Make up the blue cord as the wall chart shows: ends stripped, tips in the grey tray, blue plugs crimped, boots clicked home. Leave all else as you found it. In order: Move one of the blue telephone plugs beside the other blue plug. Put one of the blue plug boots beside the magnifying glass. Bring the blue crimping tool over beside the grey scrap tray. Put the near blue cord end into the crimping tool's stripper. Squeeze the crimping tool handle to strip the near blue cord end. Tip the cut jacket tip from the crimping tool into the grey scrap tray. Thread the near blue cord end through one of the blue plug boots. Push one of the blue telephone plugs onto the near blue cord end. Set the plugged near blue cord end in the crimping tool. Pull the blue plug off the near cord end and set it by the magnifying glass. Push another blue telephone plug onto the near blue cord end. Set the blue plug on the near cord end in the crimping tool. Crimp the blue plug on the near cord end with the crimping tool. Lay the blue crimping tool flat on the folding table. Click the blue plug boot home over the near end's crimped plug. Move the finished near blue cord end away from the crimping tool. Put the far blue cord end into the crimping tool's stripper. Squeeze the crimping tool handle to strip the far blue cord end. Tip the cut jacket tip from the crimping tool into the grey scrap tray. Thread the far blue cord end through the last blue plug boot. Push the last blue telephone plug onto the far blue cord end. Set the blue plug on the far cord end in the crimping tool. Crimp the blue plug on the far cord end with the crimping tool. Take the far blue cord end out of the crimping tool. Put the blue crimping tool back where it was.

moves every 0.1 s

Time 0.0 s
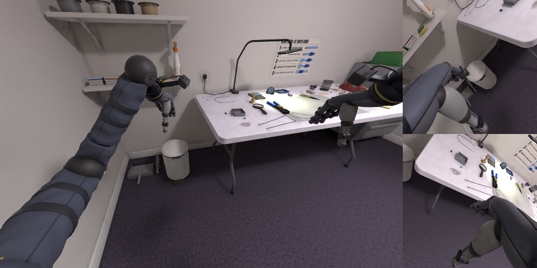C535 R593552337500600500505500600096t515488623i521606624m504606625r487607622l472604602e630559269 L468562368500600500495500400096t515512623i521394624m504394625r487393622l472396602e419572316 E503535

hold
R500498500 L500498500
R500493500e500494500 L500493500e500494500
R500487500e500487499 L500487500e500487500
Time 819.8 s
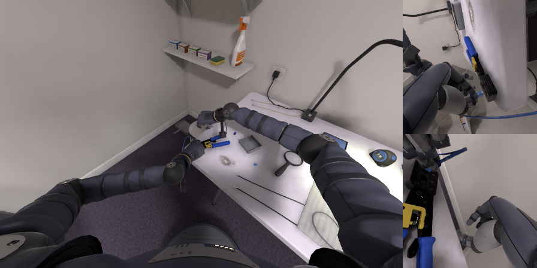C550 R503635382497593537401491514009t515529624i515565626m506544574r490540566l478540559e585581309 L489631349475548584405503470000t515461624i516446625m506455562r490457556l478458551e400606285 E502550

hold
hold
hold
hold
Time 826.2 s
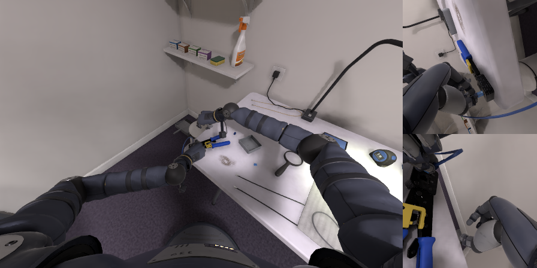C550 R503635382497593537401491514009t515529624i515565626m506544574r490540566l478540559e585581309 L490633349473542587404493474000t515461624i516446625m506455562r490457556l478458551e401605286 E502550

hold
hold
hold
hold
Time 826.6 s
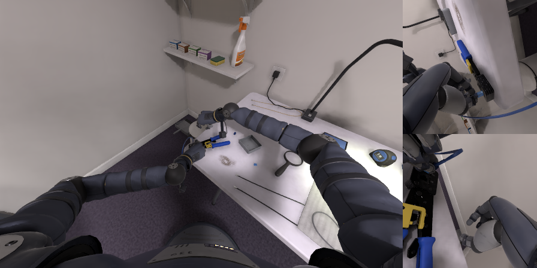C550 R503635382497593537401491514009t515529624i515565626m506544574r490540566l478540559e585581309 L490633349473542587404493474000t515461624i516446625m506455562r490457556l478458551e401605286 E502550

hold
hold
hold
hold
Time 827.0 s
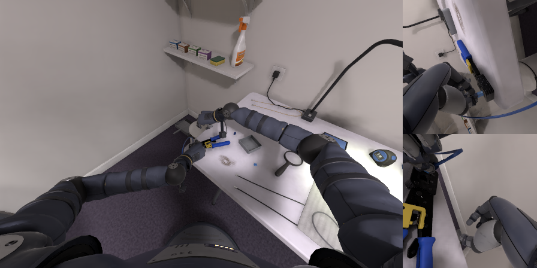C550 R503635382497593537401491514009t515529624i515565626m506544574r490540566l478540559e585581309 L490633349473542587404493474000t515461624i516446625m506455562r490457556l478458551e401605286 E502550

hold
hold
hold
hold
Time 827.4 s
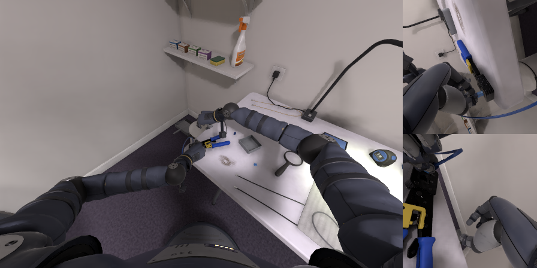C550 R503635382497593537401491514009t515529624i515565626m506544574r490540566l478540559e585581309 L490633349473542587404493474000t515461624i516446625m506455562r490457556l478458551e401605286 E502550

hold
hold
hold
hold
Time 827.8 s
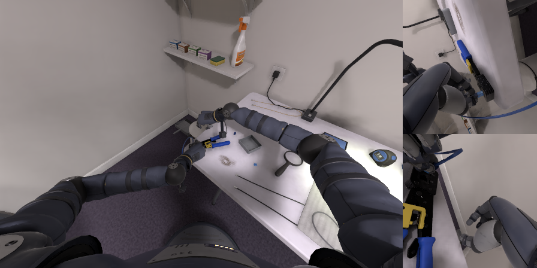C550 R503635382497593537401491514009t515529624i515565626m506544574r490540566l478540559e585581309 L490633349473542587404493474000t515461624i516446625m506455562r490457556l478458551e401605286 E502550

hold
hold
hold
hold
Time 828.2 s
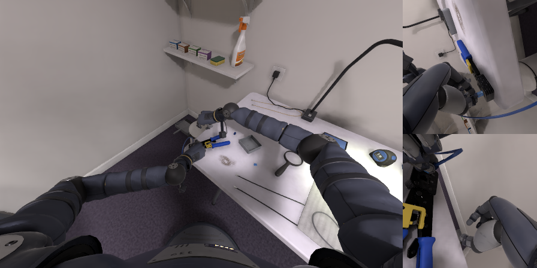C550 R503635382497593537401491514009t515529624i515565626m506544574r490540566l478540559e585581309 L490633349473542587404493474000t515461624i516446625m506455562r490457556l478458551e401605286 E502550

hold
hold
hold
hold
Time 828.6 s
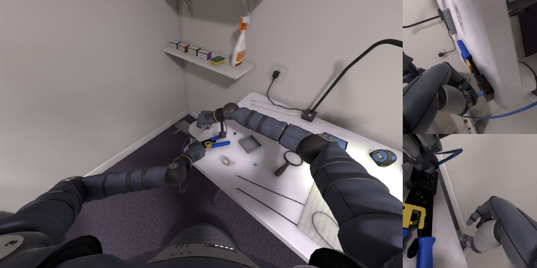C550 R503635382497593537401491514009t515529624i515565626m506544574r490540566l478540559e585581309 L490633349473542587404493474000t515461624i516446625m506455562r490457556l478458551e401605286 E502550

hold
hold
L500500499
L500501499
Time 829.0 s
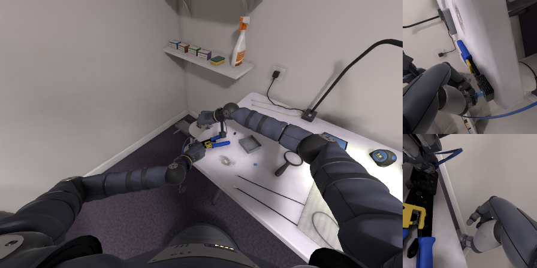C550 R503635382497593537401491514009t515529624i515565626m506544574r490540566l478540559e585581309 L490633349473542587404493474000t515461624i516446625m506455562r490457556l478458551e401605286 E502550

L500502500
hold
hold
hold
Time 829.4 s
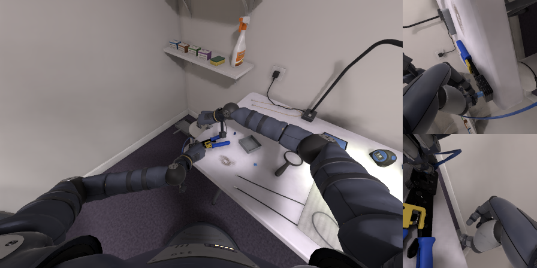C550 R503635382497593537401491514009t515529624i515565626m506544574r490540566l478540559e585581309 L490634349473542587404493474000t515461624i516446625m506455562r490457556l478458551e401606286 E502550

hold
hold
hold
hold
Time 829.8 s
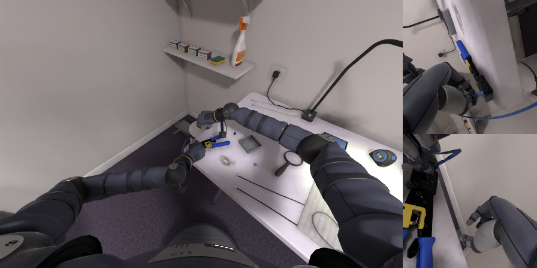C550 R503635382497593537401491514009t515529624i515565626m506544574r490540566l478540559e585581309 L490634349473542587404493474000t515461624i516446625m506455562r490457556l478458551e401606286 E502550

hold
hold
hold
hold
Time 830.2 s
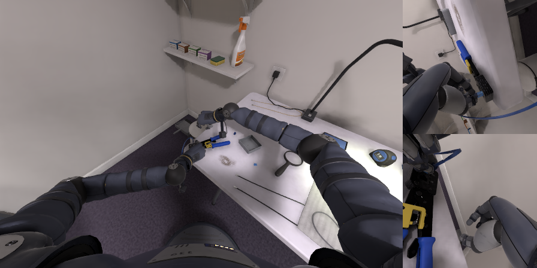C550 R503635382497593537401491514009t515529624i515565626m506544574r490540566l478540559e585581309 L490634349473542587404493474000t515461624i516446625m506455562r490457556l478458551e401606286 E502550

hold
hold
L501500500
hold
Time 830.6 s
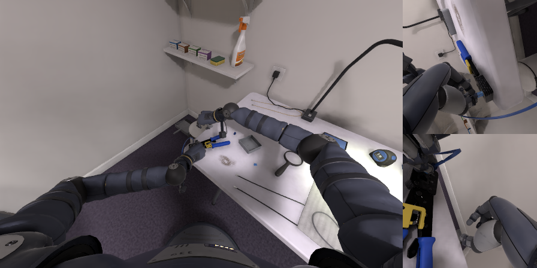C550 R503635382497593537401491514009t515529624i515565626m506544574r490540566l478540559e585581309 L490634349473542587404493474000t515461624i516446625m506455562r490457556l478458551e402606286 E502550

L500501500501500497500
L499501499502501494500
L498502499502500494500
L498502499502500494500
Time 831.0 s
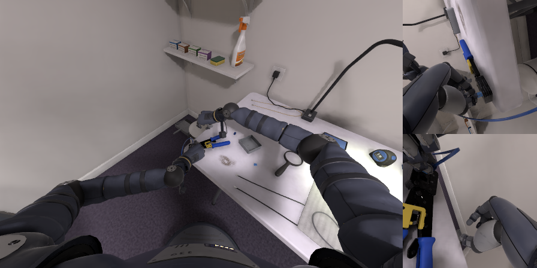C550 R503635382497593537401491514009t515529624i515565626m506544574r490540566l478540559e585581309 L490634349477542588403501474000t515461624i516446625m506455562r490457556l478458551e400607284 E502550

L498502499502500495500
L499501500501500497500
hold
hold
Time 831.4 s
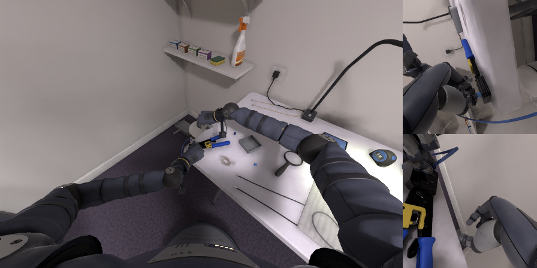C550 R503635382497593537401491514009t515529624i515565626m506544574r490540566l478540559e585581309 L489635349478542588404505474000t515461624i516446625m506455562r490457556l478458551e399607281 E502550

hold
hold
L500501500t505475489i506527486m500500501
L499502500t505471486i506531482
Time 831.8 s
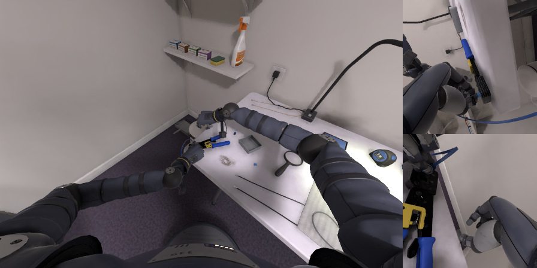C550 R503635382497593537401491514009t515529624i515565626m506544574r490540566l478540559e585581309 L489635349478542588404505474000t515461624i516446625m506455563r490457556l478458551e399607281 E502550

L499502500i507531482
L500502500t505470485
L500503500m500500499
hold
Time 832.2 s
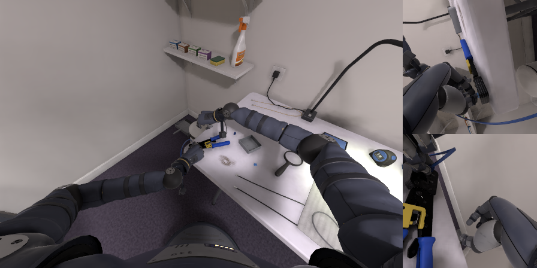C550 R503635382497593537401491514009t515529624i515565626m506544574r490540566l478540559e585581309 L489636349478542588403505474000t515461623i516446625m507455563r490457556l478458551e399608281 E502550

L499502500
hold
L499501500
hold
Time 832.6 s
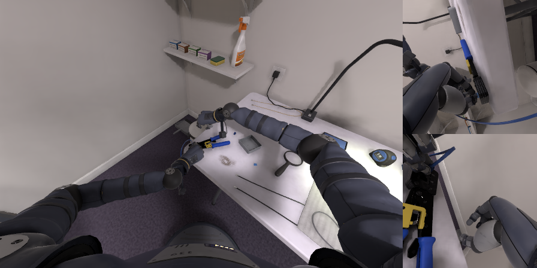C550 R503635382497593537401491514009t515529624i515565626m506544574r490540566l478540559e585581309 L489636349479542588403505474000t515461623i516446625m507455562r490457556l478458551e399608281 E502550

hold
L500502500
L500503500
L499504500
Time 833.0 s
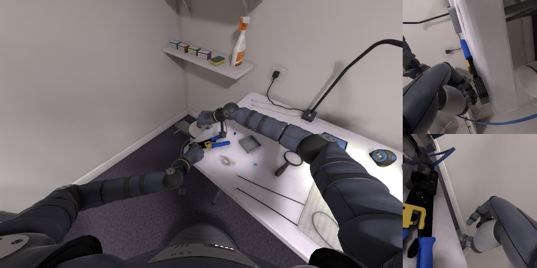C550 R503635382497593537401491514009t515529624i515565626m506544574r490540566l478540559e585581309 L489636349479542588403505474000t514461623i516446625m507455562r490457556l478458551e399608281 E502550

L499504500
hold
hold
hold
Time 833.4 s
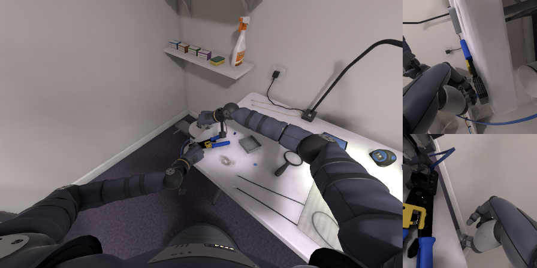C550 R503635382497593537401491514009t515529624i515565626m506544574r490540566l478540559e585581309 L489636349479542588403505474000t514461623i516446625m507455562r490457556l478458551e399608281 E502550

L499505500
hold
L499506500t508471486
L499507500
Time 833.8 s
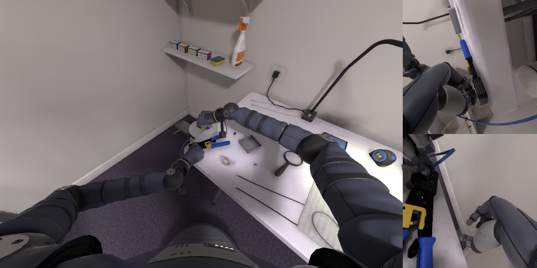C550 R503635382497593537401491514009t515529624i515565626m506544574r490540566l478540559e585581309 L489636349479541589403505474000t513461623i516446625m507455562r490457556l478458551e399608281 E502550

hold
hold
hold
hold
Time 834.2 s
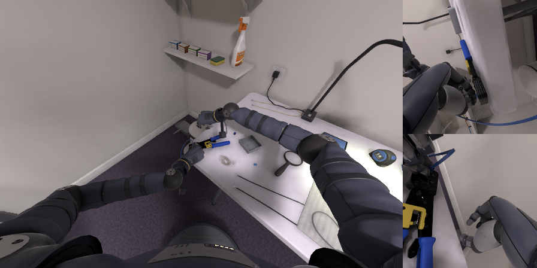C550 R503635382497593537401491514009t515529624i515565626m506544574r490540566l478540559e585581309 L489637349479541589403505474000t513461623i516446625m507455562r490457556l478458551e399608281 E502550

hold
hold
L498505500t510471485
L498503500t509474488i506528485
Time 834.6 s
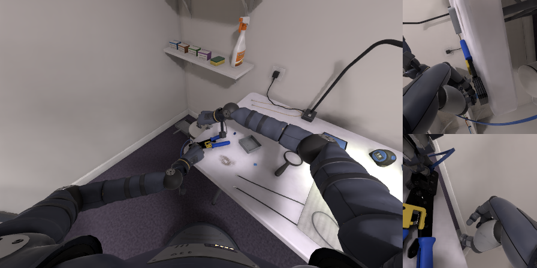C550 R503635382497593537401491514009t515529624i515565626m506544574r490540566l478540559e585581309 L489636349479541589403505474000t514461623i516446625m507455562r490457556l478458551e399608281 E502550

L498502500t509477490i505525487
L498501500t508478491i505524488
Lt507480492i505522490e499497503
Li504521490
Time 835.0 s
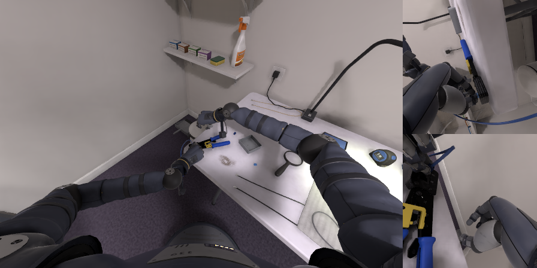C550 R503635382497593537401491514009t515529624i515565626m506544574r490540566l478540559e584581309 L489636349479542588403505474000t516461624i516446625m507455562r490457556l478458551e399607281 E502550

Lt505481492
Lt505482493i504521491
Li504520491
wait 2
Rt500496501i500506501m500500504r500500501
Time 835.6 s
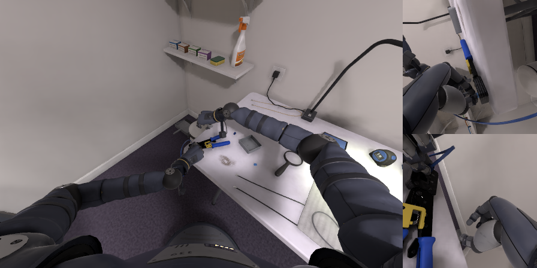C550 R503635382497593537401491514009t515529624i515565626m506544574r490540566l478540559e585581309 L489636349479542588403505474000t516461624i516446625m507455562r490457556l478458551e399607281 E502550

Rt499483502i501519502m499502519r499498513l501498506
Rt500469501i503531500m497522542r498511539l501500527
Rt500466498i503530498m496555544r497547553l497525546
Rt501476496i505521496m499552526r498564538l493555538
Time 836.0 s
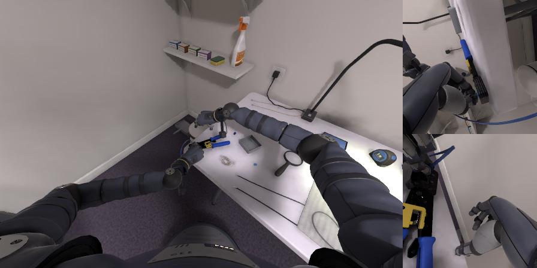C550 R503635382497593537401491514066t515500626i517596627m503568619r488554609l479542591e585581309 L489636349479542588403505474000t516461624i516446625m507455562r490457556l478458551e399607281 E502550

Rm501533506r500546513l493557514
Rm501516500r500523499l496538495
Rr500510498l500515494
Rl500507496 Lt504483494
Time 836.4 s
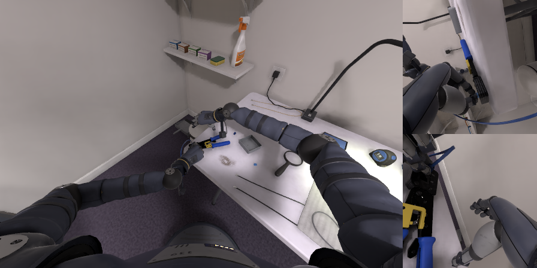C550 R503635382497593537401491514096t515488623i521605624m504605626r488604622l472601604e585581309 L489636349479542588403505474000t516461624i516446625m507455562r490457556l478458551e399607281 E502550

hold
R500497500499502500500t500508502i500492502m500495500r500495500l500499501
R502489499497508501500r500495500 Lt504483493
R506483497495514502500i500494501r500495500
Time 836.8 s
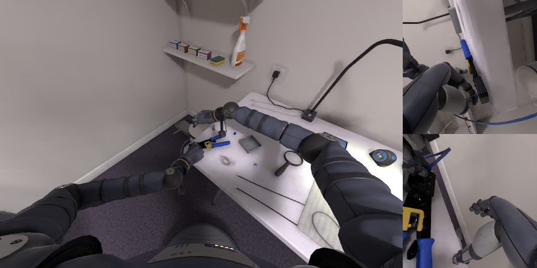C550 R503632382498594535402491520091t515494624i521599625m504602626r488602622l472602603e585579309 L489636349479542588403505474000t516461624i516446625m507455562r490457556l478458551e399607281 E502550

R510482494494516503500m500496500r500496500l500498501
R513484492494516503500t500501500m500501500l500496502
R515488490494516502500t500509501i500496501m500499500r500498500e517491495
R516491489494516502500t500499500i500499500m500501500l500499500
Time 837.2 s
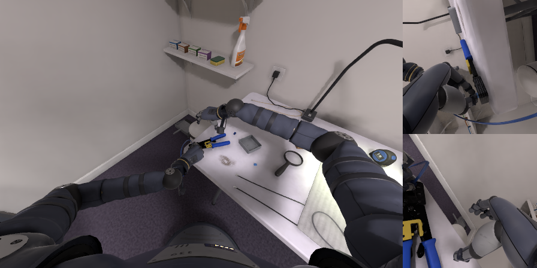C550 R509626378502596527410490543085t515498625i521596626m504601626r488598622l472598605e592576307 L489636349479542588403505474000t516461624i516446625m507455562r490457556l478458551e399607281 E502550

R518494489494516503500t500506501i500496501m500497500l500499500
R518496489494516503500t500496499i500502499
R518498489493515502500t500504500i500499500m500499500
R518500489493515502500t500496499i500503499m500499499l500499501
